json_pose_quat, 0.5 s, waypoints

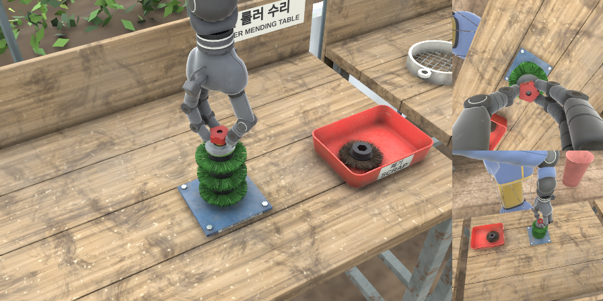R 764 -90 185, 0 0 -100, 98 21 0, 24, tips 0 -25 177, 15 22 178, -15 22 178. Base. Camera 245 347 746, 56 -49 -67, -68 -73 -4
{"arm": {"position": [0.764, -0.090, 0.185], "rotation": [0.001, 0.629, 0.777, 0.001], "gripper": 0.024, "thumb": [0.000, -0.025, 0.177], "index": [0.015, 0.022, 0.178], "middle": [-0.015, 0.022, 0.178]}, "base": [0.000, 0.000, 0.000]}

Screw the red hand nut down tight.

{"arm": {"position": [0.765, -0.091, 0.185], "rotation": [0.003, 0.419, 0.908, 0.000], "gripper": 0.052, "thumb": [0.000, -0.039, 0.177], "index": [0.015, 0.036, 0.178], "middle": [-0.015, 0.036, 0.178]}}
